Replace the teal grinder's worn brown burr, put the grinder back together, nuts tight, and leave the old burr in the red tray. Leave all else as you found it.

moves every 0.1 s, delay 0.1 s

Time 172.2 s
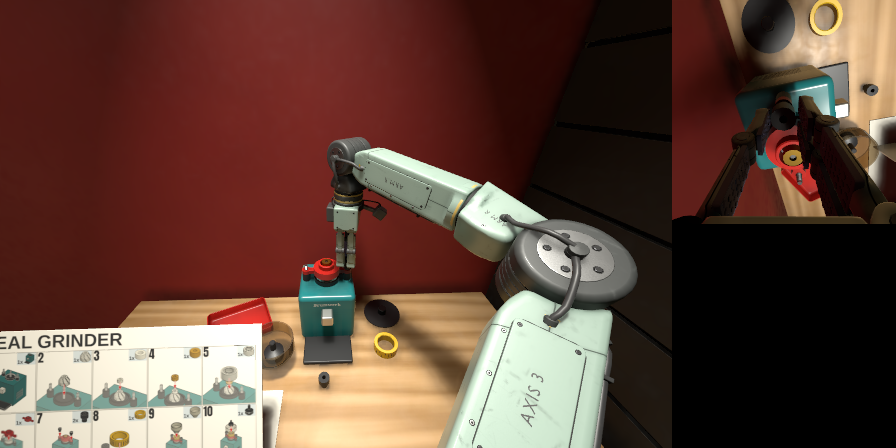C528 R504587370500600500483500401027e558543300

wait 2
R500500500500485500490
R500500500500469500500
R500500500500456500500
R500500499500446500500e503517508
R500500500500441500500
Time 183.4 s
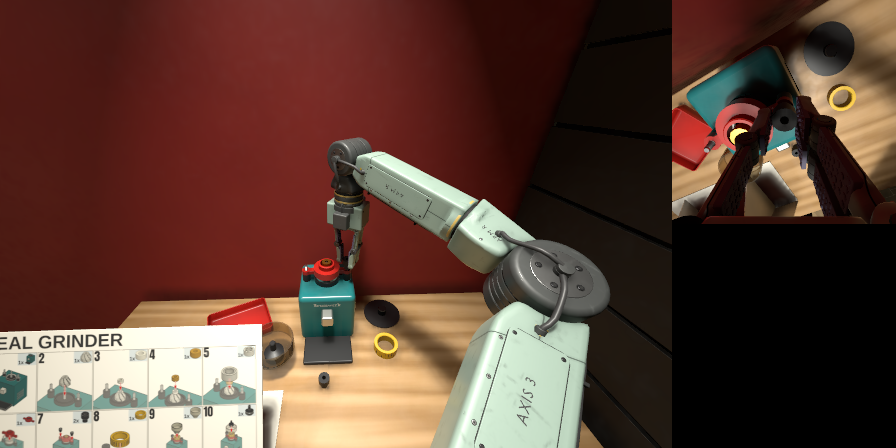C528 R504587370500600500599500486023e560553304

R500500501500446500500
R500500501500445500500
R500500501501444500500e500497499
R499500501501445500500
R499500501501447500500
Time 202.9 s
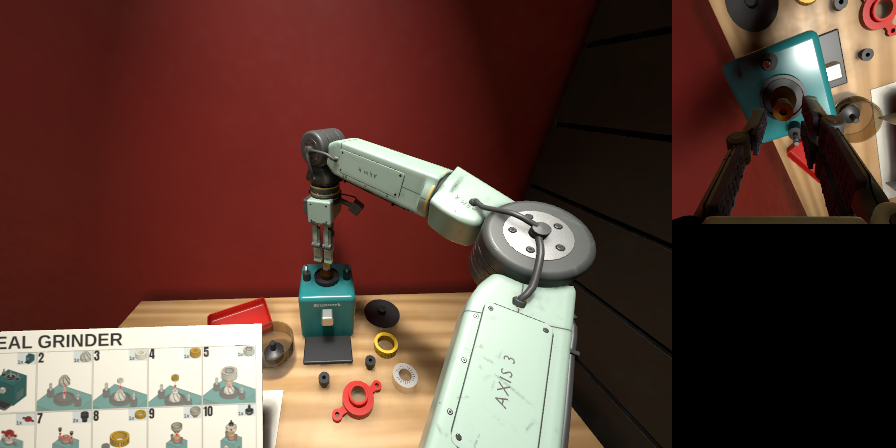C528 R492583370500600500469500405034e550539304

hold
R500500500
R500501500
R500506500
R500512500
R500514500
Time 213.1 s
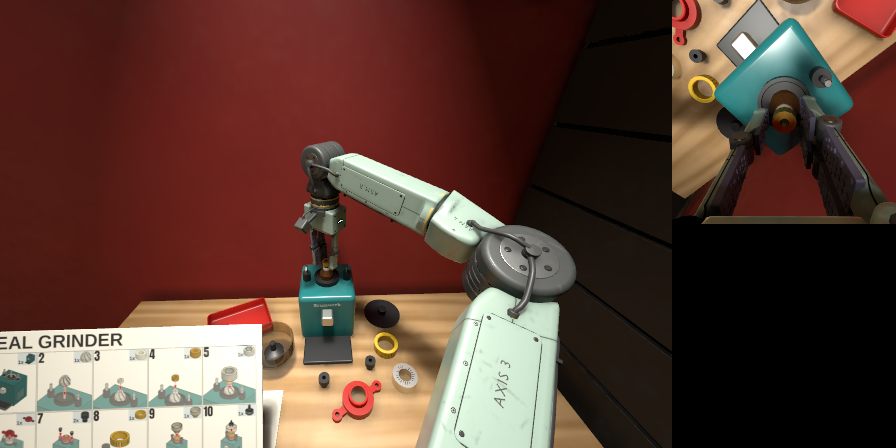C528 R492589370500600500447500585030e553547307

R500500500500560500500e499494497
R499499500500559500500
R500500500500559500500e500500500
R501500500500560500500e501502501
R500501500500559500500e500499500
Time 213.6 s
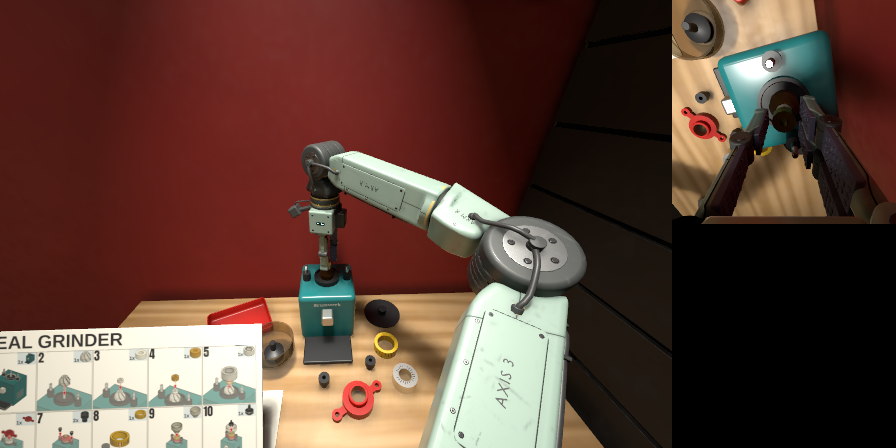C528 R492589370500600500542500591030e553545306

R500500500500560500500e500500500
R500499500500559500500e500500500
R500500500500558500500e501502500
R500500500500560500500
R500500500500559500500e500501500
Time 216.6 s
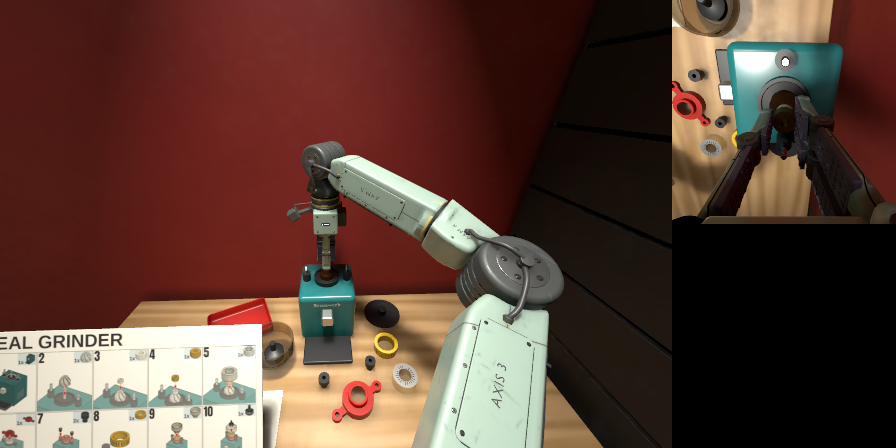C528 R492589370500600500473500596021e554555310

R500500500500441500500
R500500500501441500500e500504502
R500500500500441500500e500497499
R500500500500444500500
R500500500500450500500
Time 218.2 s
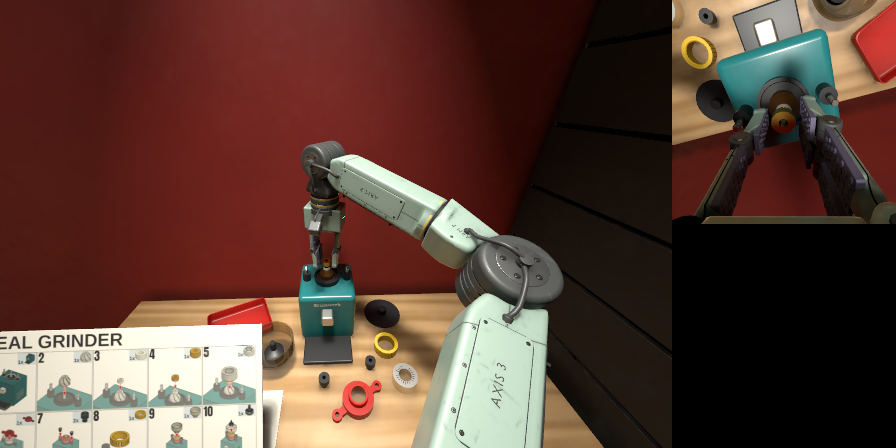C528 R491589370500600500415500553031e553552309

R501500500500559500500
R500500500500560501500
R500499500501560500500
R500500500500559500500e499489495
R500500500500558501500e500497498
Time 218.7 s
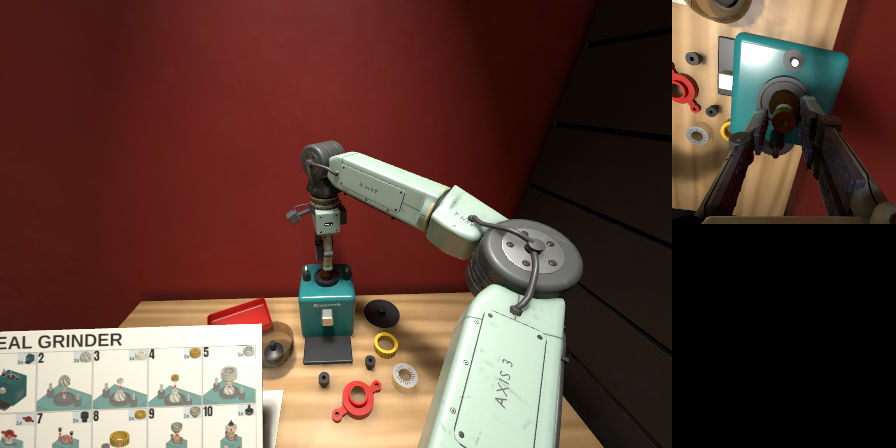C528 R492589370500600500511500599031e553545306

R501500500500558500500e500497498
R500500500500560500500e500501500
R500499500500560500500e500500500
R500500500500558500500e501503501
R500500500500559500500
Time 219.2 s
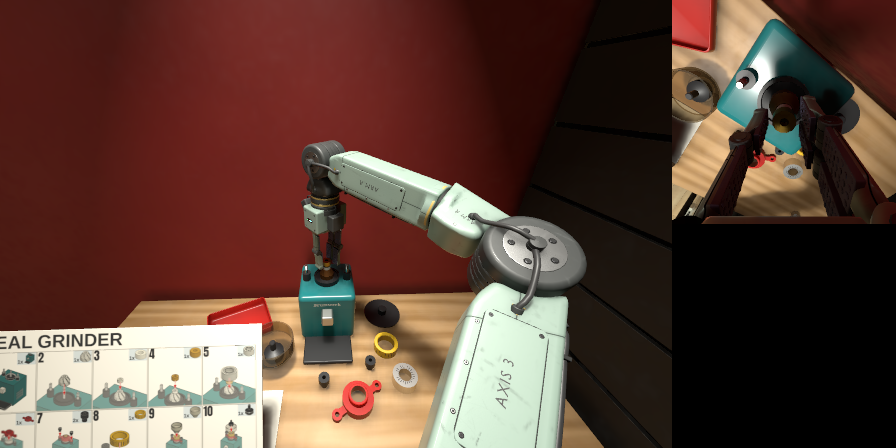C528 R492589370500600500594500535031e553545306

R500501500500559500500e501501500
R500500500500559500500e501501500
R500500500500560500500e500501500
R500500500500559500500e500499499
R500500500500559500500e500502501
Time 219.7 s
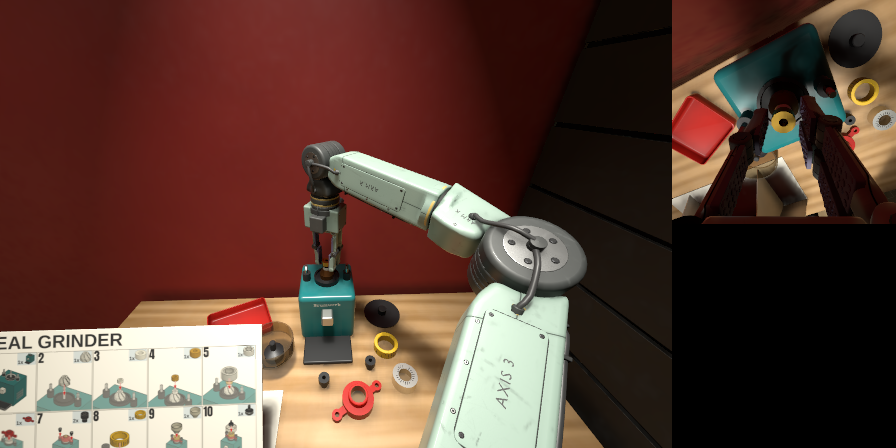C528 R492589370500600500573500431031e553545305

R500500500500559500500e500501501
R500500500500557500494
R500500500500550500500e500501501
R500500500500535500485
R500501501500508500500
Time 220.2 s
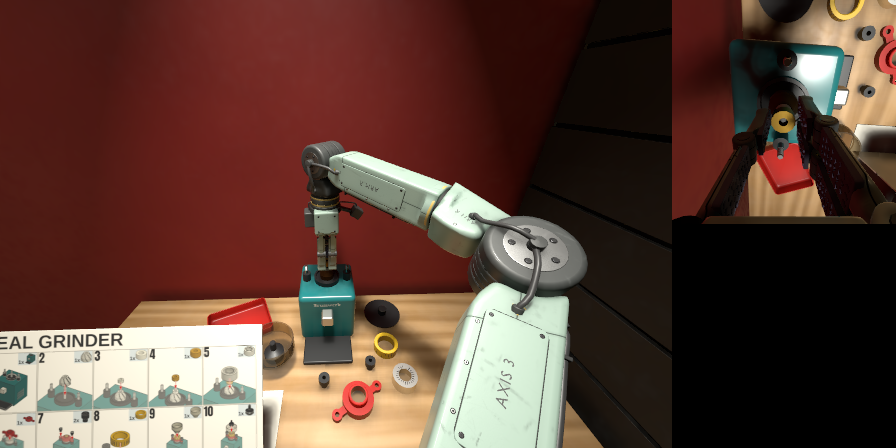C528 R491589370500600500498500400022e553545305

R500500500500480500500e502508503
R500500500500460500500
R500500500500449500492
R500500500500447500500
R500500500500446500500
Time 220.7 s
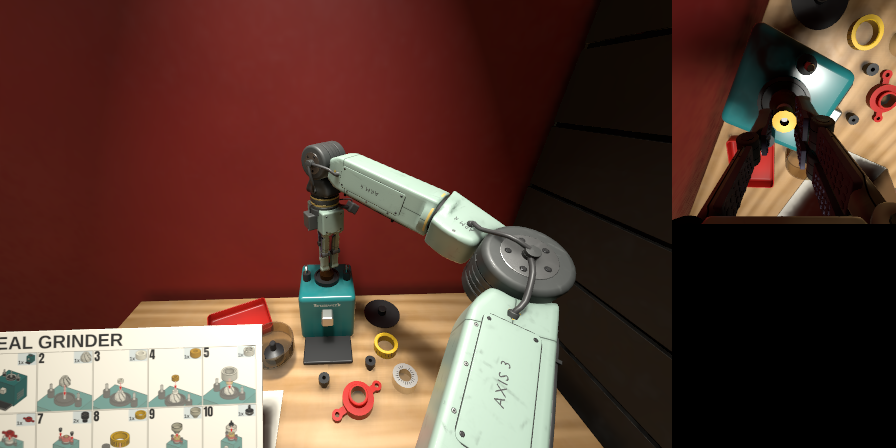C528 R491589370500600500564500423021e553550308

R500500500500445500500
R500500500500446500500
R501500500500446500500e500503501
R500500500500445500500
R500500500501445500500
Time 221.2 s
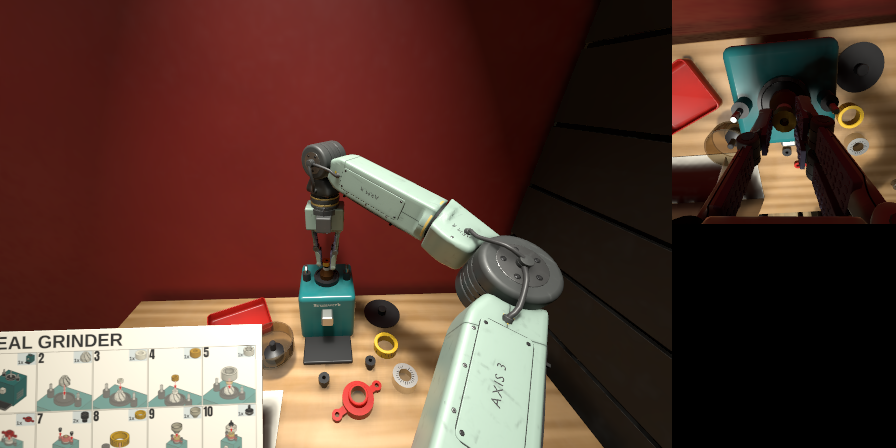C528 R492589370500600500597500524021e553554310

R500500500500446500500e500496498
R500500501500445500500
R500500501500445500500
R500500501500445500500e500497499
R500500500501446500500
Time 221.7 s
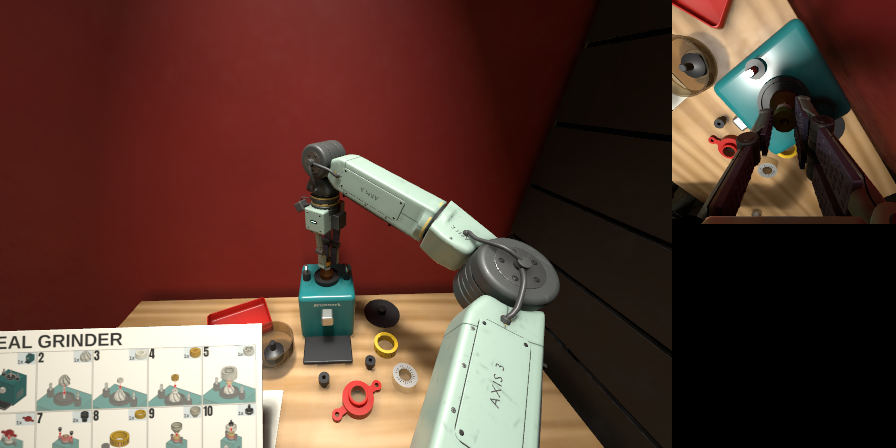C528 R492589370500600500538500592021e553554310

R500500500501446500500
R500500500500445500500e500497499
R499500500500444500500
R499500500500445500500e499501501
R499500500500445500500e500497498
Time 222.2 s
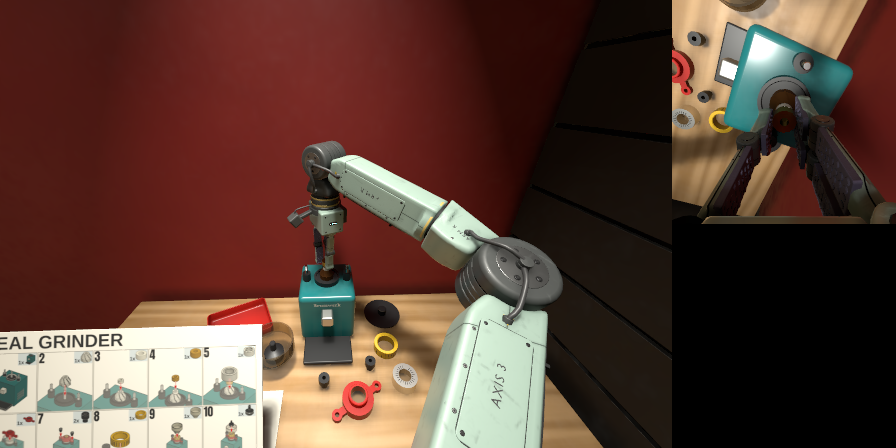C528 R492589370500600500434500575021e553555310

R500500500500444500500
R500500500500445500500e500504502
R499500500500447500500e499495499
R499500500500453500500
R500500500500459500500
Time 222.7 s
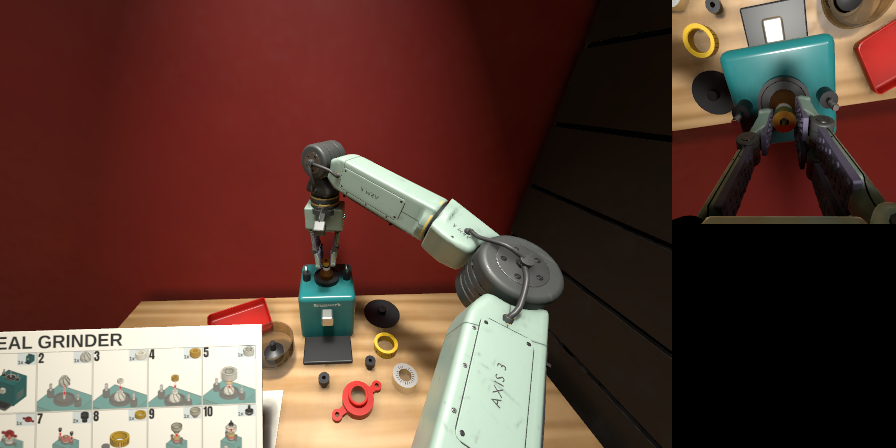C528 R492589370500600500400500496021e553554310

R500499500500467500500
R500498500500474500500
R500498500500485500500
hold
hold
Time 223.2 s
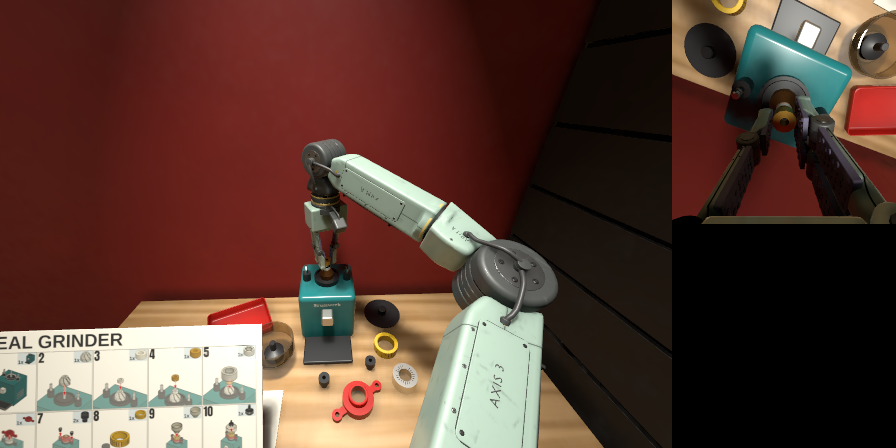C528 R492588370500600500409500458021e553556310

R500492500500501500500
R499485498500504500500
R493489492500513500500
R486498485500523500500
R478511477500529500500e502492495
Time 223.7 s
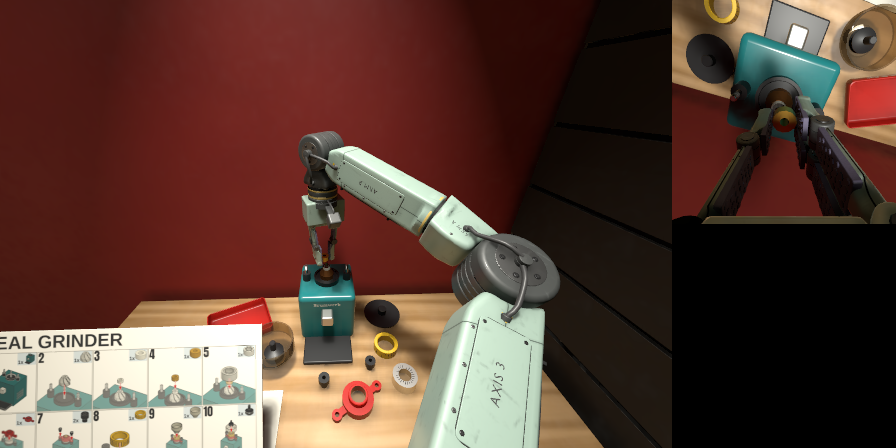C528 R487585366500600501402500482021e552552310

R475521473500531500500
R481528479499529500500
R489531488499525501500
R495526495499515501500
R499517498
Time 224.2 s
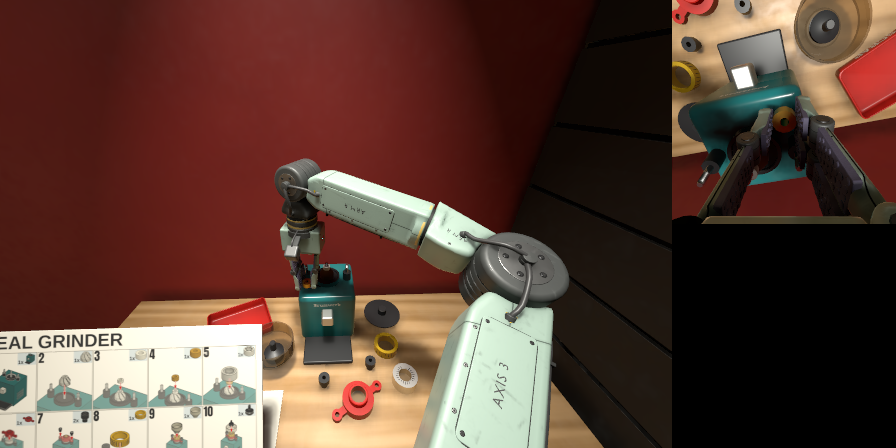C528 R480598358500600500403500522021e554553309

R500508500
hold
hold
R500499500500500500513
hold
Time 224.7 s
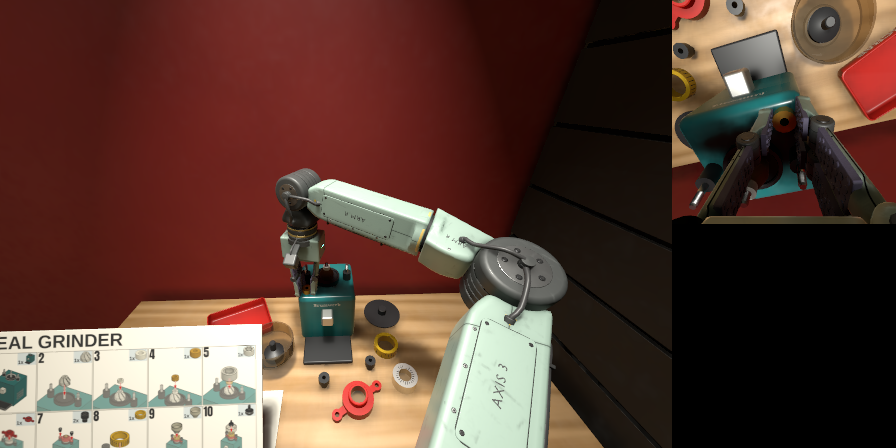C528 R480600358500600500403500523024e554554309

R500498500
R500496500
R500490500500501500500
R500482500500504500494
R502474502500517500500
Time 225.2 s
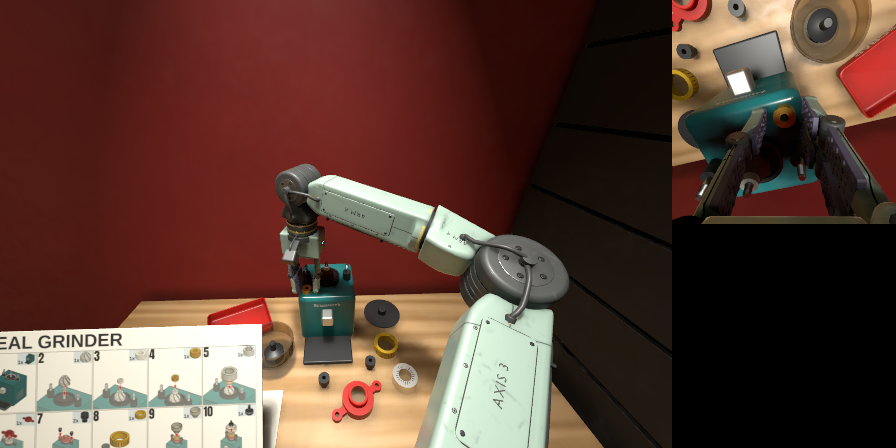C528 R480596358500600500403500525033e554552308

R504470505500532500500
R509474510500543500500
R514480515500550500500e497485494
R519489520500551500500e499496498
R521496522500550500500
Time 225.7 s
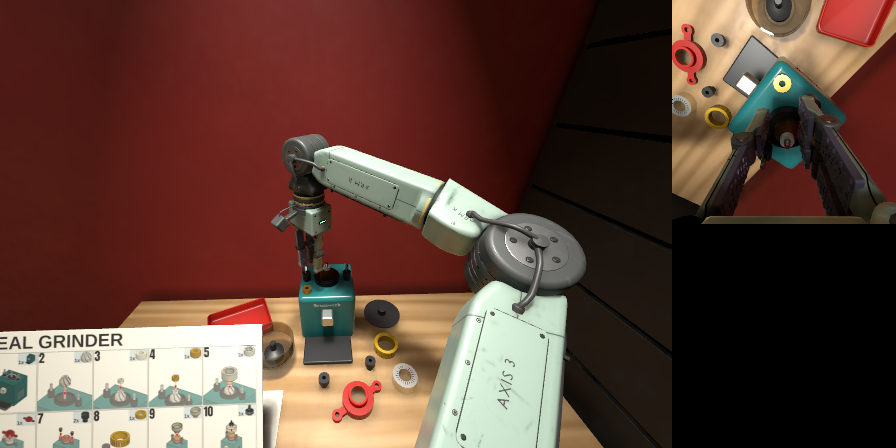C528 R486584364500600500451500587028e552543306

R517500518500541500500
R512500513501532500500
R506500506501518499500
R502500502
hold
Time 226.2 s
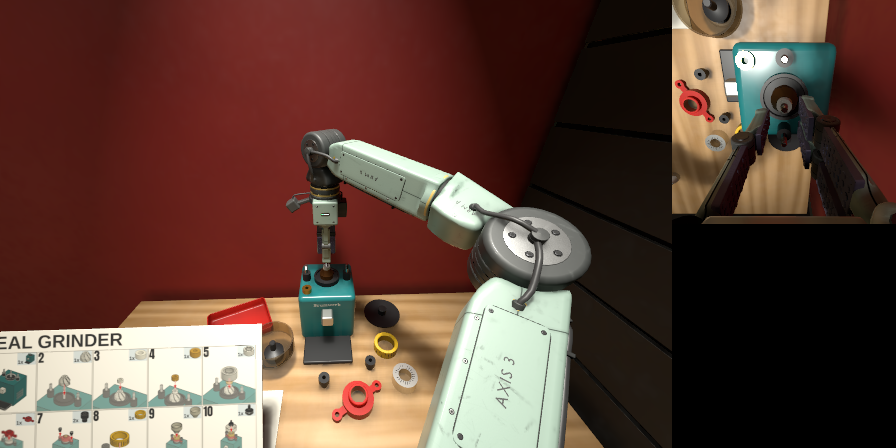C528 R492583370500600500497500600028e551541304

hold
R499508500
R499516500
R500520500
R500516500500500501482
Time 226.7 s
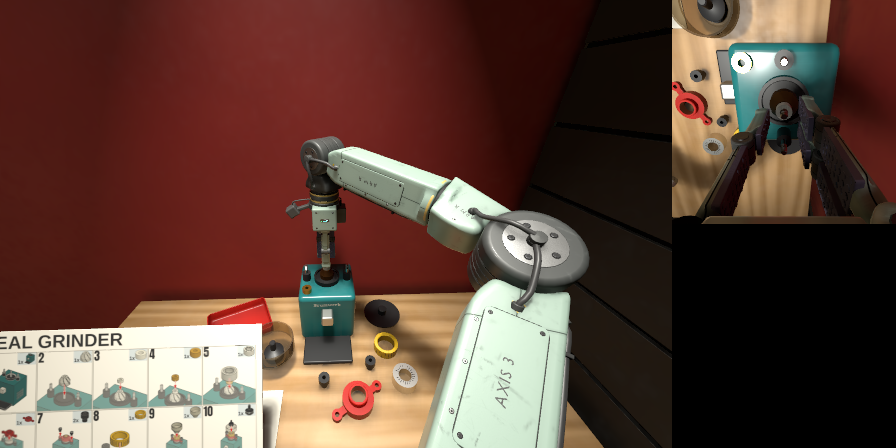C528 R491589370500600500497500600028e552543305

R500510500
R501504500500500500500
hold
hold
R500490500
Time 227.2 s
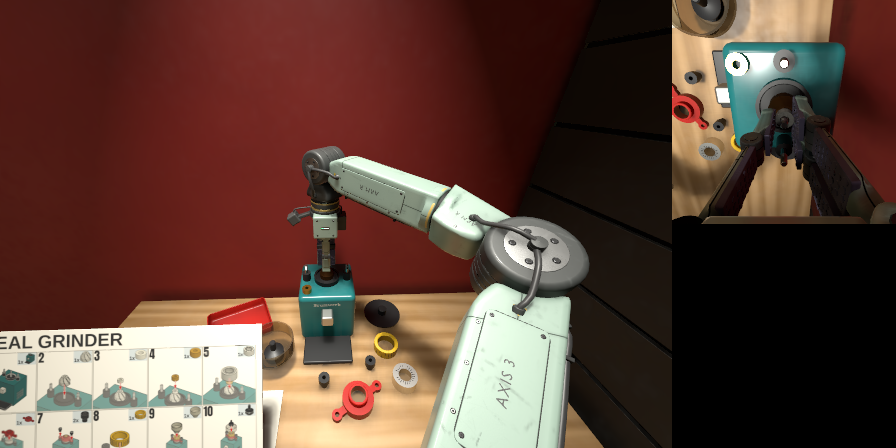C528 R491592370500600500497500600016e553545305

R500481500500502500493
R500479500500511500500e497498501
R501485499500523500500e499501502
R505493496500538500500e503496496
R508498491500550500500e508499493
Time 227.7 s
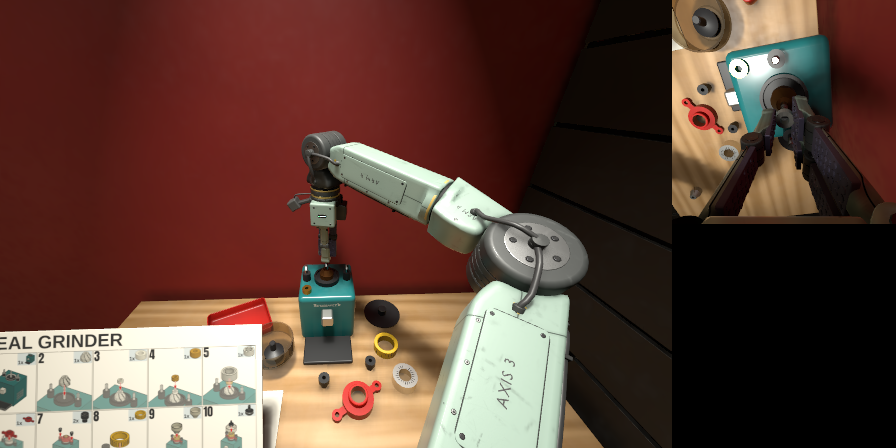C529 R492584369500600501531499595015e552543304

R512504488499554500500e513501489
R515508486499554500500e517506489
R517512484500549500500e520504485
R518515483500538500504
R515518486499522500500
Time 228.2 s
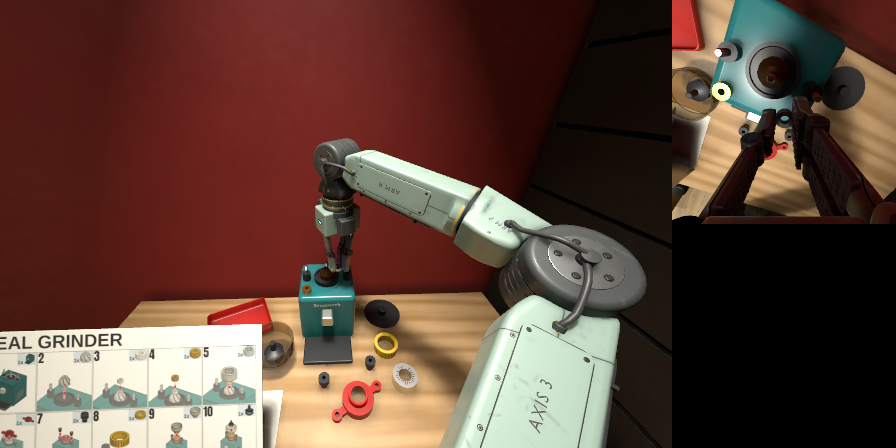C528 R500589361500600501594500534015e562544297

R510521490
R506521494
R503517497
R501514499
R500513500
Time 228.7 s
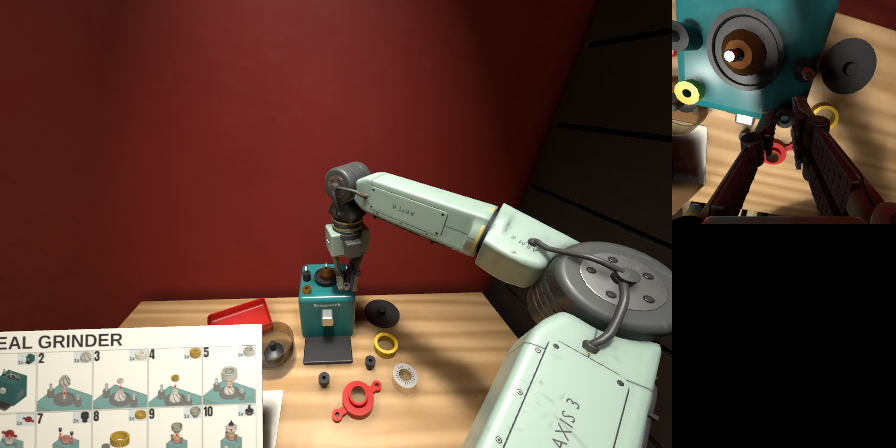C528 R504599358500600500596500528016e566547294

hold
R500502500
hold
hold
R500500500500500500513
R500499500
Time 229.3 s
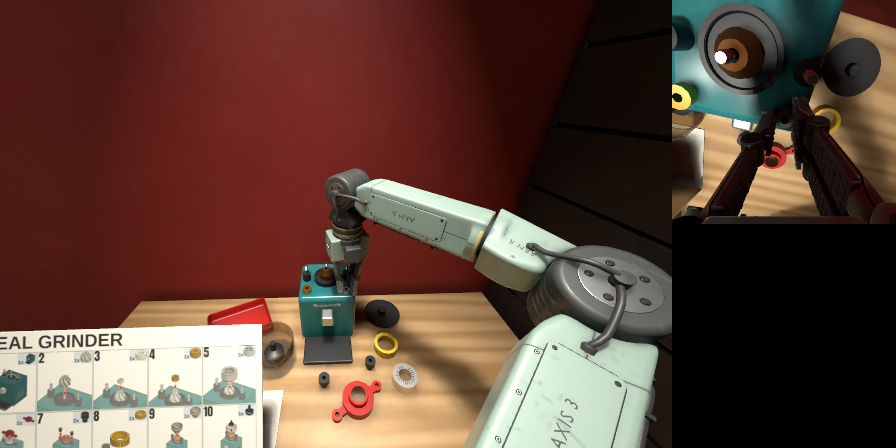C528 R504600358500600500596500528016e566548294

R500498500
R500496500
R500489500
R499480501500500500509
R495471505
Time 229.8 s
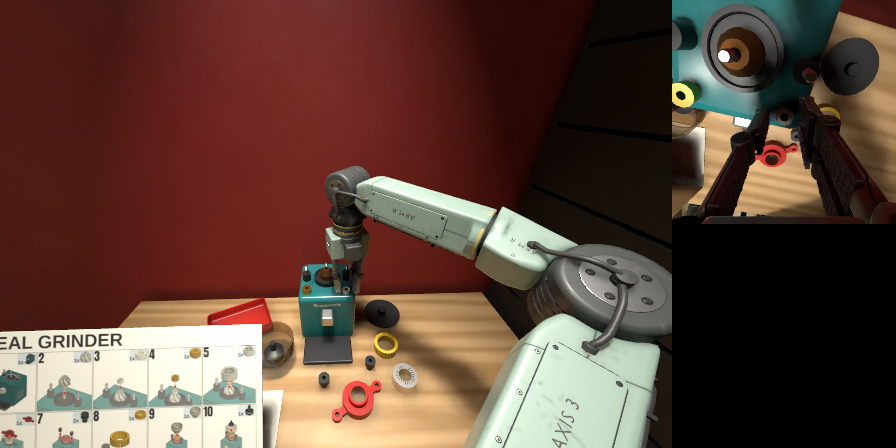C528 R504595359500600500596500528032e565546294

R489467510500500500515
R481474518
R475484523
R478493522
R483497517
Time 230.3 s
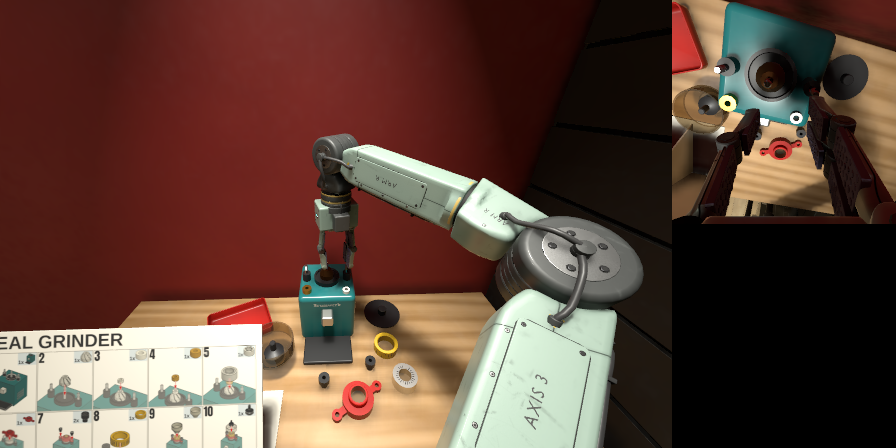C528 R495584367500600500596500528047e553541302

R491499509
R497500503
hold
hold
R500509500
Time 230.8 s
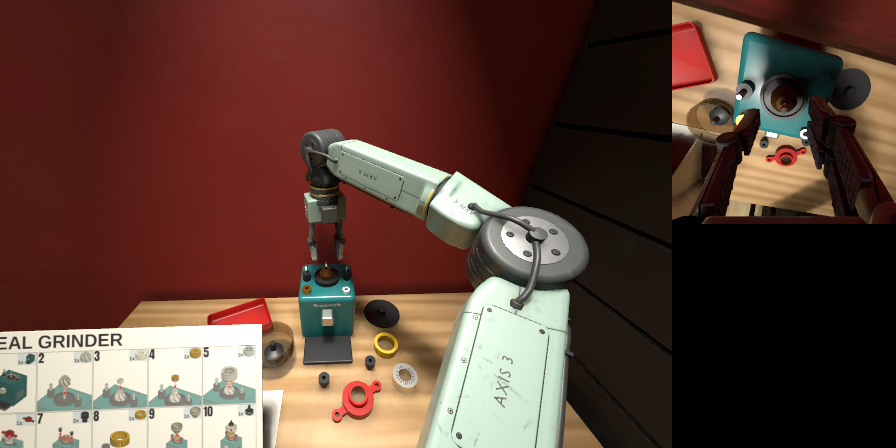C528 R492584370500600500596500528047e551541305

R500517500
R500523501
R500523501
R500521500
R500518500500500500481
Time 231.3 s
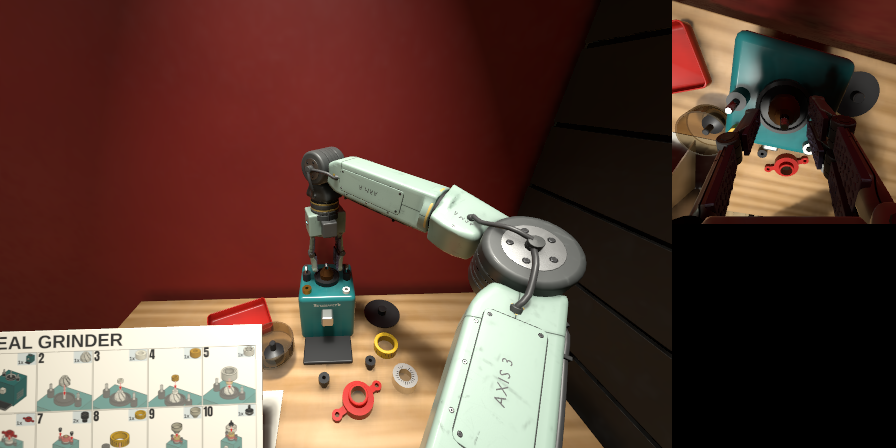C528 R491594370500600500596500528047e553546306

R500510500
R500504500
hold
hold
hold
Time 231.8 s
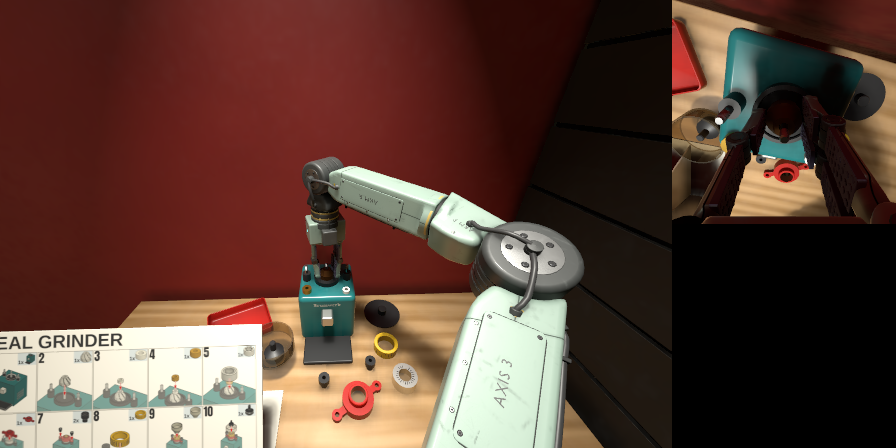C528 R491597370500600500596500528035e554547306

hold
R500490500500500500492
R500480500
R500469499
R498465500
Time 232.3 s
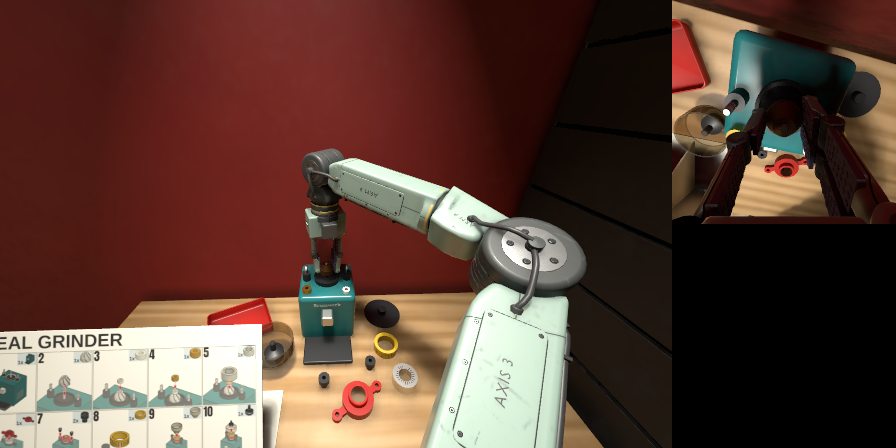C528 R492589370500600500596500527034e552543305

R491472499
R482485498500500500500e489502509
R467499496e485512517
R456512495
R448518493
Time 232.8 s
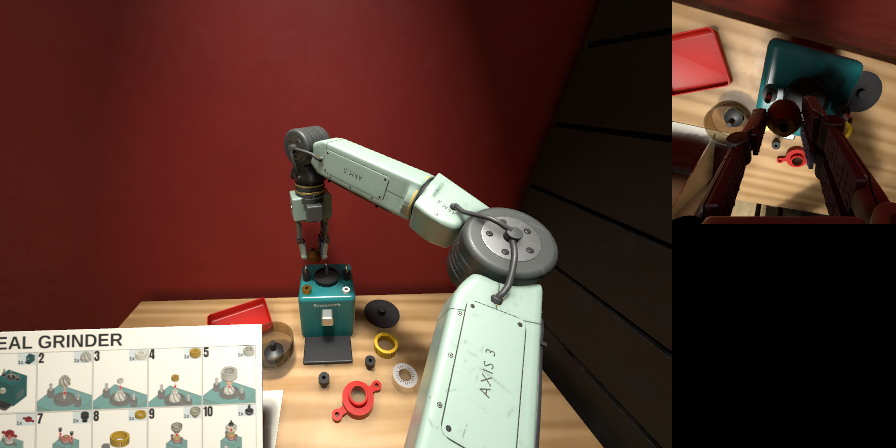C528 R475585368500600500596500527034e544544311

R446519493
R445519493
R446520494
R447521494
R449525494
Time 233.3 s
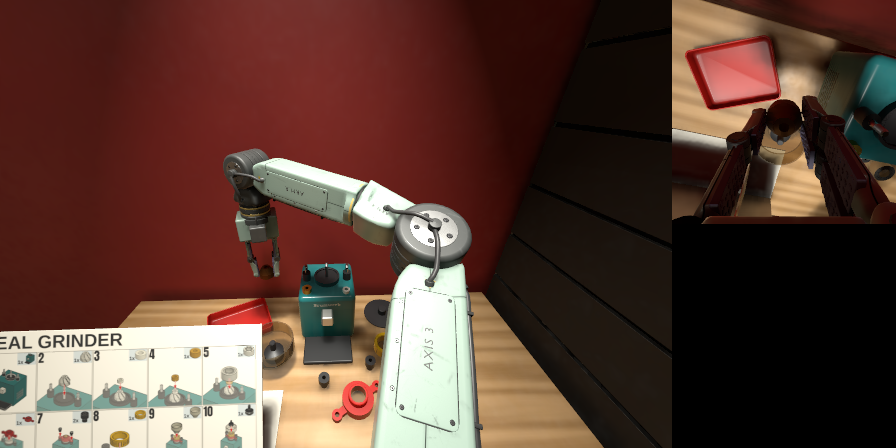C528 R449595365501600500596500527034e525547320

R454534494
R462542495
R474547497
R486548499501499501500
R495539499
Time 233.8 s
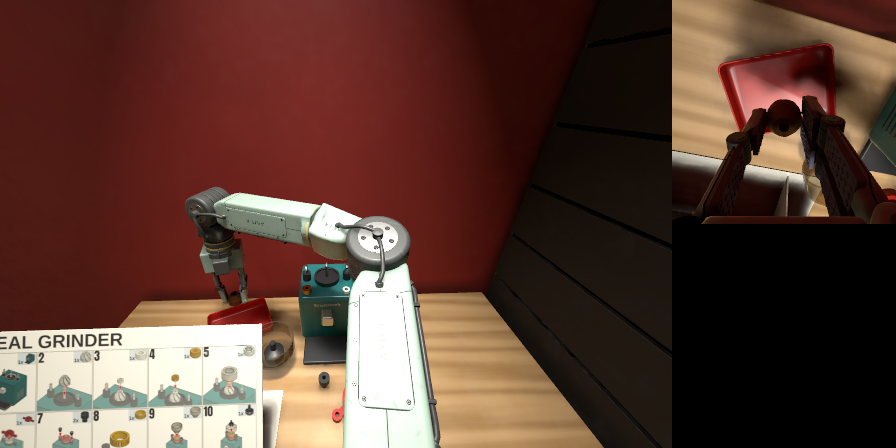C528 R431619363500600500596500528034e513557326

R499527499
R500512500
hold
R501500500
hold
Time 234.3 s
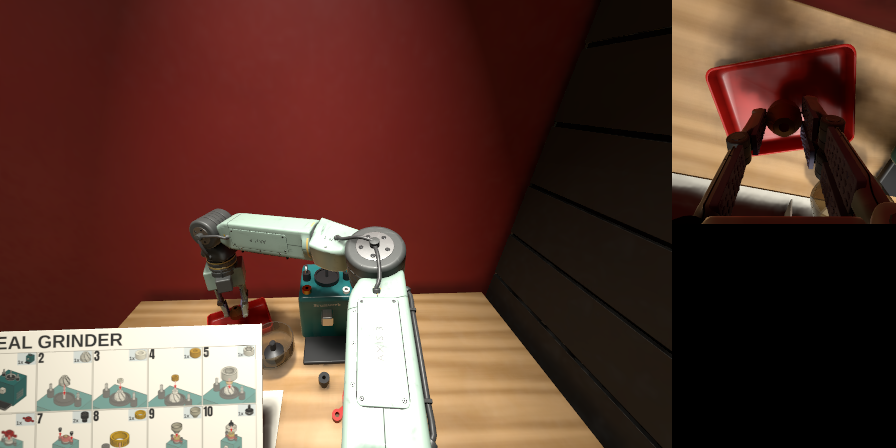C528 R431624363500600501596500528034e514560327

R500501500
R500506501
R500513501
R500519500
R499521500
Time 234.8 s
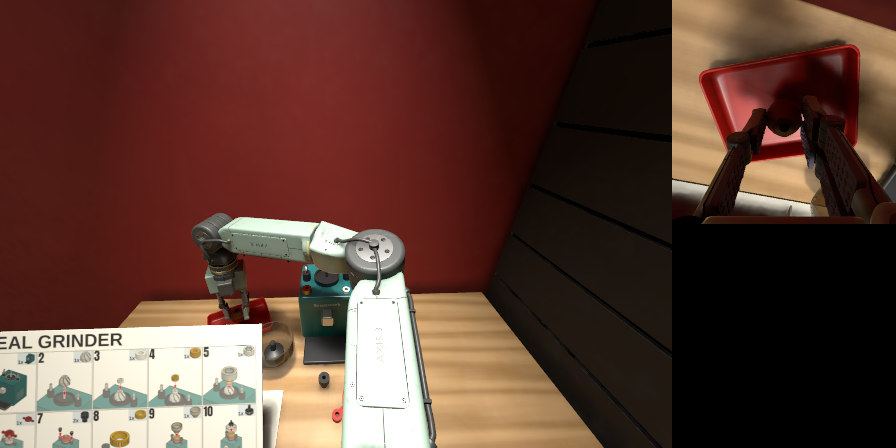C528 R431631363500600500596500528034e514562328

R499519500
R500514500
R500507500
R500502500
hold
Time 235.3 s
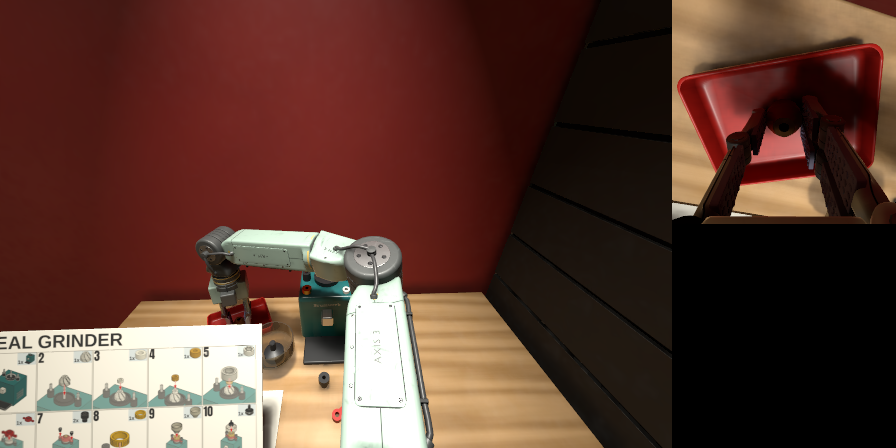C528 R430636363500600501596500528034e514565328

hold
R500500500499500500513
R500499500
R500498500500500500500
R500496500
R500488500
R500478500
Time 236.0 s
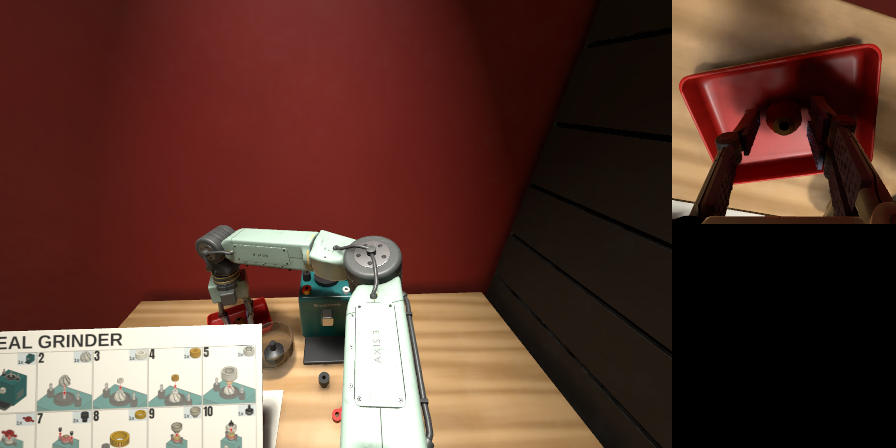C528 R431634363500600500596500528047e514564328

R500463500
R500450500
R501442500
R503440498
R512446493
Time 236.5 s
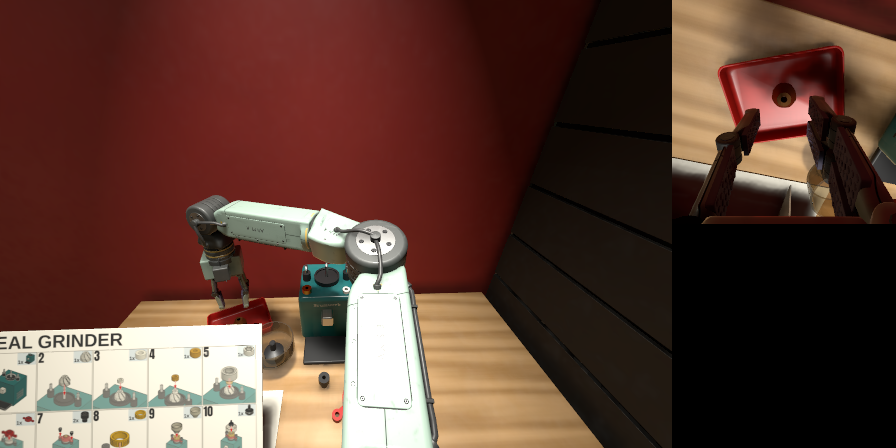C528 R431606363499600500596500528047e513552325

R523457488
R537473481
R547492475e549503489
R553505472e557517489
R554512472e557516484
